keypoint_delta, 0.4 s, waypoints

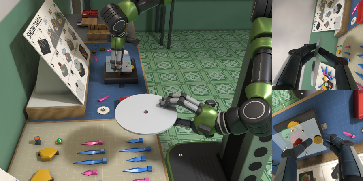R -62 543 997, -1 100 -1, -19 -1 -98, 27, tips 0 -23 145, 12 22 147, -12 22 147. L 89 448 603, -91 -17 37, -16 98 7, 0, tips 0 9 144, 12 -7 146, -12 -6 146. Base. Camera 625, 1 56 83, 100 -2 0

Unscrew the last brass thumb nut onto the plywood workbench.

R500501500526500476479501525t500503501i500495500m500495500 L500500500500499500500499500t500475486i500527483m500522488 B500500500
